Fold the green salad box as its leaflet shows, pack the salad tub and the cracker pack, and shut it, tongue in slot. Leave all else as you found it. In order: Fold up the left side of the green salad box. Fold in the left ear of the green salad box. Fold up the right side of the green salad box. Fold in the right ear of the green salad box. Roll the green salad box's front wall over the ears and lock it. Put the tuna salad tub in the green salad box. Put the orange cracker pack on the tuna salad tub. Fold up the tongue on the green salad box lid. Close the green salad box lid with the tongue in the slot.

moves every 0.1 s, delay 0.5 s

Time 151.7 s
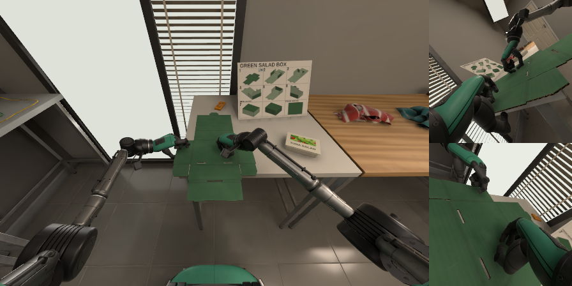C544 R508620354492599513443485581000t518537605i518558608m506544574r490540567l478539560e582585267 L464616356558579521426562474031t516485608i516421608m506457575r490460566l478461560e417591260 E500539

L529484505501482498500
L529491505501480498500t501498499
L528497505500480499500
Rt502492507 L525502504500480499500t501498499
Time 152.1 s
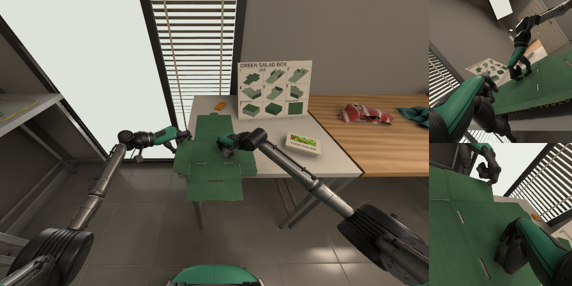C544 R508620354492599513443485581000t517536606i518558608m506544574r490540567l478539560e582585267 L468606356556578526428562468033t515486608i516421608m506457575r490460566l478461560e416592258 E500539

L522506504500480500500
L520509504499480500500e530513484
L519510504498481501500e535511486
L517510504498482502500e539510486
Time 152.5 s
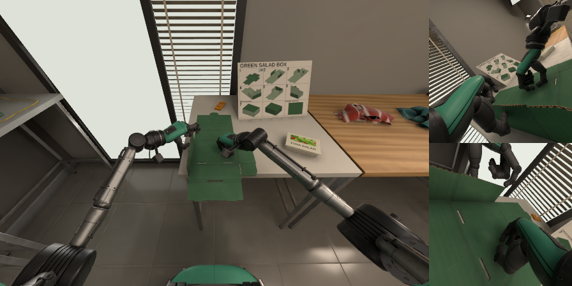C544 R508620354492599513443485581000t518536606i518558608m506544574r490540567l478539560e582585267 L479600358548577542442564450032t515485608i516421608m506457575r490460566l478461560e420597250 E500539

Rt501492507 L514509504499483501500e540508487
L510508503499489501500t503501501e528505490
L507507503499495500500t505501501e515502495
Lt508502501
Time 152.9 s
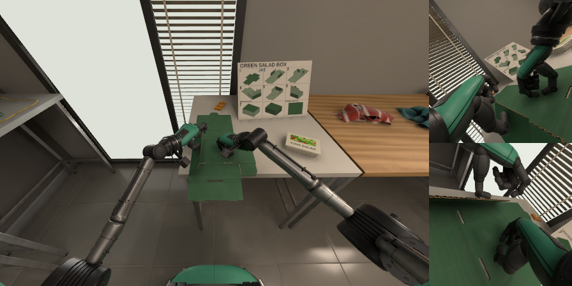C544 R508620354492599513443485581000t518536606i518558608m506544574r490540567l478539560e582585267 L486602360535578552457563435030t515484607i516421608m506457575r490460566l478461560e431602244 E500539

Rt502491506
Lt510502501
hold
Rt502492506 L505507502t510502501
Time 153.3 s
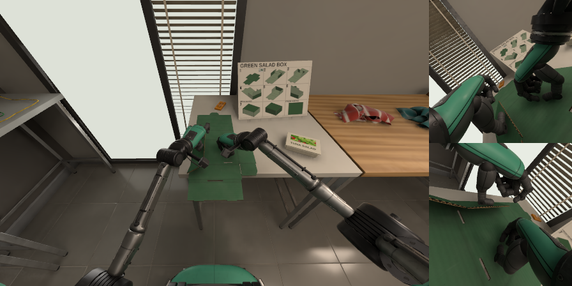C544 R508620355492599513443485581000t517536606i518558608m506544574r490540567l478539560e582585267 L489603360525579556467562429030t511484607i516421608m506457575r490460566l478461560e441604241 E500539

Lt510502501
Rt502493506 L505508501
L506509501t510503501
Rt503493505 Lt510503501
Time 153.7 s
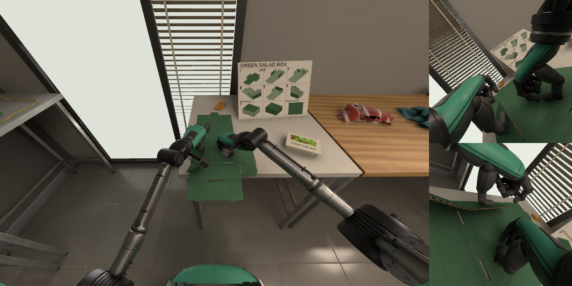C544 R508620354492599513443485581001t517535605i518558608m506544574r490540567l478539560e582585267 L489603360525579556468562428030t513484607i516421608m506457575r490460566l478461560e441604241 E500539

Lt511503501
Rt503493506 L506510501
Lt512504502
hold
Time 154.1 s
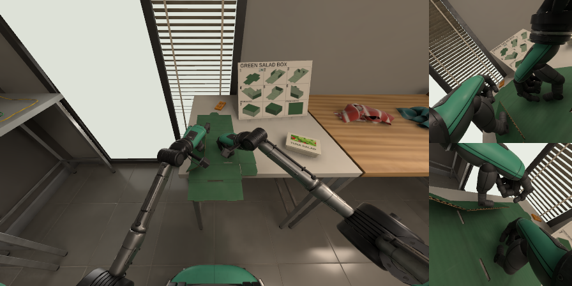C544 R508620354492599513443485581001t517535605i518558608m506544574r490540567l478539560e582585267 L489603360525578557467562429030t514484607i516421608m506457575r490460566l478461560e441604241 E500539

Rt503494505
hold
Lt512505502
Lt513505502
Rt503495505 L508512501
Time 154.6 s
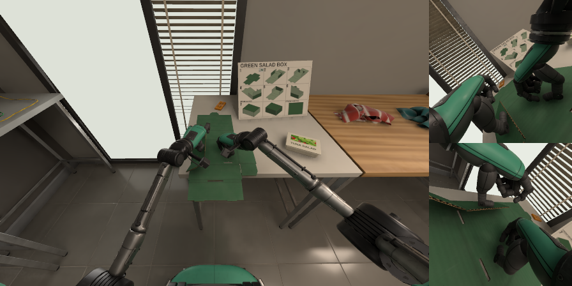C544 R508620355492599513443485581001t517535605i518558608m506544574r490540567l478539560e582585267 L489603360525579557467562429030t514484607i516421608m506457575r490460566l478461560e441604241 E500539

L509514501
L509515501
Rt503495504 L509516501t513506501
R500516500 L510517501t514506502
R500517500
Lt514507501
Rt504496505 L510518502t514508502
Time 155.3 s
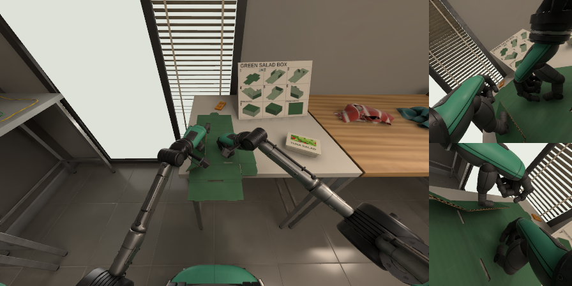C544 R508620355492599513443485581001t517535605i518558608m506544574r490540567l478539560e582585267 L489603361525578557467562429030t515484607i516421608m506457575r490460566l478461560e441604241 E500539

hold
hold
Rt504496504 Lt514509502
hold
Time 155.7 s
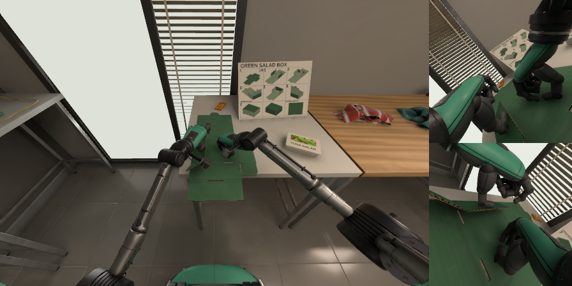C544 R508620355492599513443485581001t517535604i518558608m506544574r490540567l478539560e582585267 L489604361525579557467562429030t515483607i516421608m506457575r490460566l478461560e441604241 E500539

hold
Rt505496504 Lt514509502
hold
Lt514510501
hold
Rt505496505
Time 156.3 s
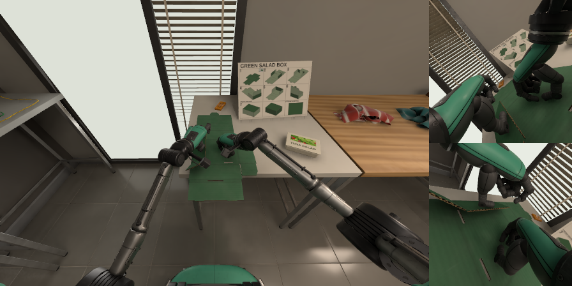C544 R508620355492599512443486581000t517536604i518558608m506544574r490540567l478539560e582585267 L489604361525579556467562429030t514484608i516421608m506457575r490460566l478461560e441604242 E500539

L502503504499500500500t514510501
L504508503
L507514501500498498500e501501494
Lt508504500e500501493
Rt504496505 L505513500t508504500
Lt508505499
Rt504496505 Lt507505499
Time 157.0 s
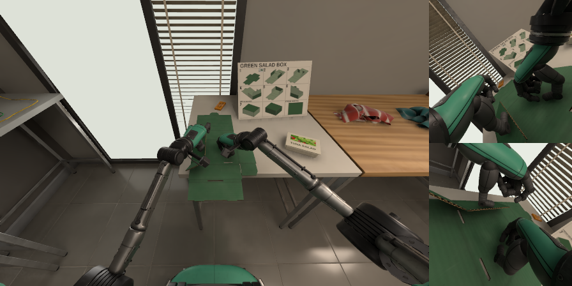C544 R508620355492599512443486581000t518536604i518558608m506544574r490540567l478539560e582585267 L489602361524579556465561429036t519489609i516421608m506457575r490460566l478461560e440604242 E500539

L506514501t506504499e499501497
L506516501t505504499e497501498
L506518502e497501498
L506519502t506504499e499501497
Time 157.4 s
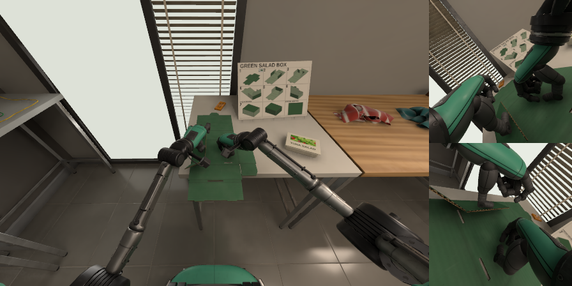C544 R508620355492599512443485581000t518536604i518558608m506544574r490540567l478539560e582585267 L489603361525579556467561428033t518487609i516421608m506457575r490460566l478461560e439604242 E500539

Rt504496506 L507520503t506504499e498500497
Rt503495506 L507521503e499500497
Lt506505500e501501497
hold
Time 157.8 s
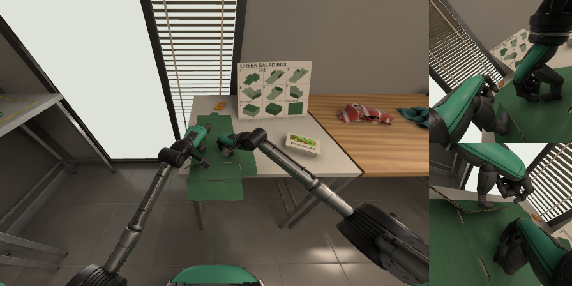C544 R508620355492599512443485581000t518536604i518558608m506544574r490540567l478539560e582585267 L489604360525579556467562428032t516486608i516421608m506457575r490460566l478461560e437603243 E500539

hold
L502512502t505503499
hold
hold
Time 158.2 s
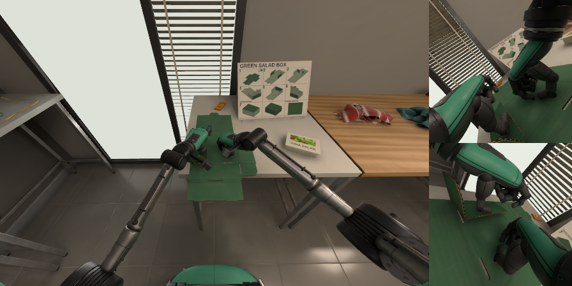C544 R508620355492599512443485581000t518536605i518558608m506544574r490540567l478539560e582585267 L490606361525579556467561428033t516486608i516421608m506457575r490460566l478461560e434603243 E500539

hold
Rt503494506
Lt504504499
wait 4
Rt502494506 L501511502500501499500t504504499
Rt502494507 L496506503500507499500
L487501504501513498500
Rt502493507 L475494503503516497500t503504499
L464490502504515497500t500503499e428462515
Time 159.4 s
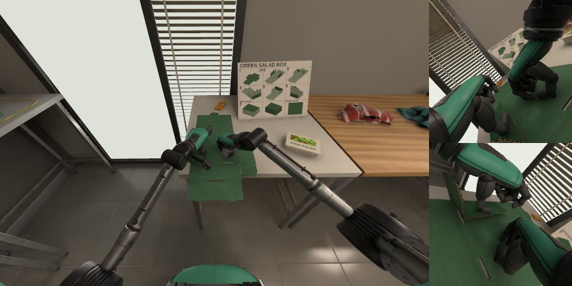C544 R508620355492599513443485581000t518536605i518558608m506544574r490540567l478539560e582585267 L491606360525579556467561428032t516486608i516421608m506457575r490460566l478461560e434603244 E500539

L455490500504509497500t499502499e435461505
L450492497503502497500t498502499e445464493
L451493489501495497500t497498499e465483475
L456494485500490498500t497496500
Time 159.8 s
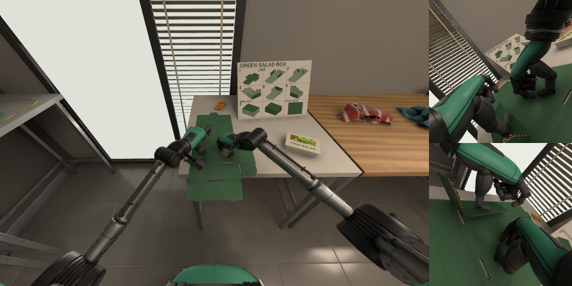C544 R507620354492599513443485581000t518536605i518558608m506544574r490540567l478539560e581585267 L488605360532579553459562433034t519488608i516421608m506457575r490460566l478461560e424600247 E500539

L472499488500492500500
L488502497500496501500t499498500
L498503503
hold
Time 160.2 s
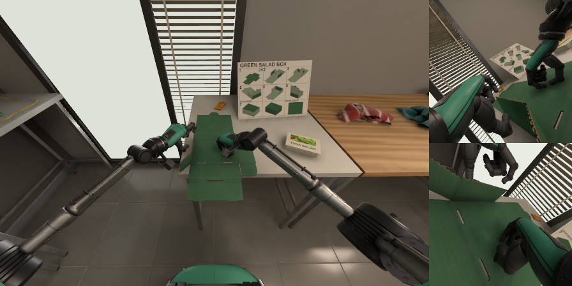C544 R508620354492599513443485581000t518536605i518558608m506544574r490540567l478539560e582585267 L471600358540574553455567441036t518489608i516421608m506457575r490460566l478461560e398586249 E500539

Rt501493506
hold
L499503503
L499504505
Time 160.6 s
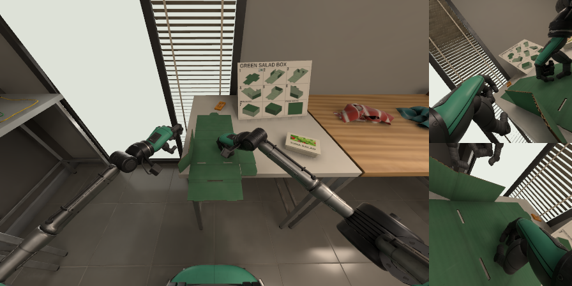C544 R508620355492599513443485581000t518536605i518558608m506544574r490540567l478539560e582585267 L462599354536574557461568437032t516485608i516421608m506457575r490460566l478461560e395587238 E500539

hold
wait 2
L501501497499498500500t499502503i499498504
L501500492499497500500t499507510i499492512
L501500489499496500500t500510514i500487516
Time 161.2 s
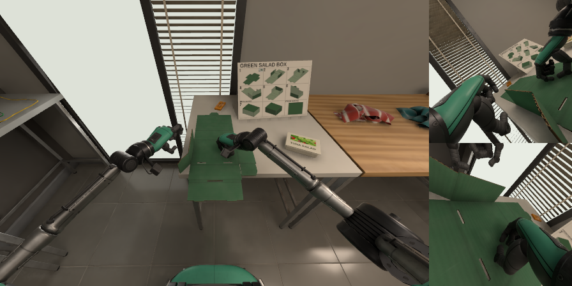C544 R508620354492599513443485581000t517536605i518558608m506544574r490540567l478539560e582585267 L461600355535574557461567437032t516485608i516421608m506457575r490460566l478461560e395586239 E500539

L501500489500495500500t501515512i501488511
L501500489500495500500t500515507i501489505
Rt502493506 L502501489499496500500t502514501i500491500
L506505488499497500500t500509499i500491498
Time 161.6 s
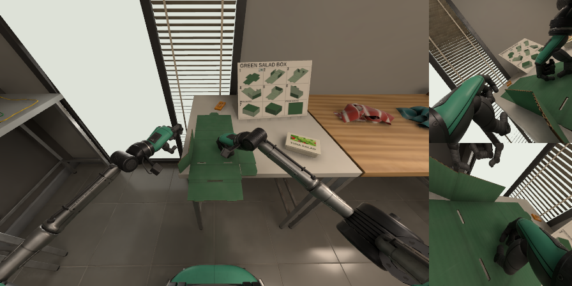C544 R508620354492599513443485581000t517536605i518558608m506544574r490540567l478539560e582585267 L461600354535574557462567437032t515486609i515420610m506457575r490460566l478461560e396587238 E500539

L511511485t500506498
L514515484500498500500t499503499
L516515483500498500500
Rt502494506 L520511483499496500500
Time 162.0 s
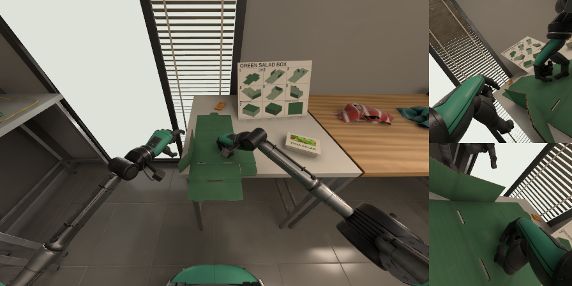C544 R507620354492599513443485581000t517536605i518558608m506544574r490540567l478539560e582585267 L462599348531574560466567434061t515505625i515401626m506457575r490460566l478461560e403594229 E500539

L523506485499495500500
L526503490500494500500
L527502496500495501500e541510490
L527500505499494500500e540508500
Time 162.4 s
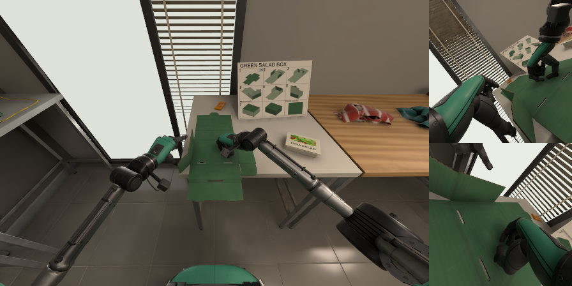C544 R508620355492599513443485581000t517536605i518558608m506544574r490540567l478539560e582585267 L466602341529574561469567433070t516512623i515398625m506457575r490460566l478461560e410599220 E500539

L526500513499493500500e540506507
L525499520500492499500t511496503e540505513
L522498525500491498500t516492505e537503517
L512497528500490499500t510494503e531502520
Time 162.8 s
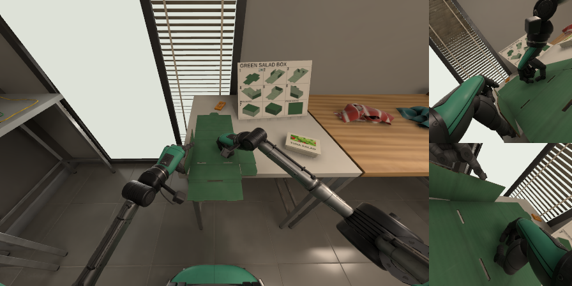C544 R508620355492599513443485581000t517536605i518558608m506544574r490540567l478539560e582585267 L475604335525574563474567431070t515512623i515397625m506457575r490460566l478461560e428604212 E500539

Rt503493506 L503495528500491499500t507495502e524500521
L495494527500491500500t505495501e514500522
L490493526500492500500t501496501e506499522
Rt503493506 L486496523500492500500t499497501e498499519
